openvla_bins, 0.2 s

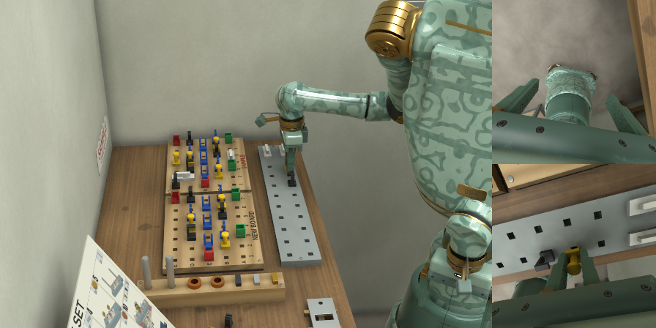R 123 2 1766, 0 85 52, -9 -52 85, 21. L 401 284 1216, 0 85 52, -85 -27 45, 110. Base. Camera 1774, 0 -85 -52

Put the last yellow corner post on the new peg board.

124 113 115 128 128 128 0 128 128 128 128 128 128 255 128 128 128
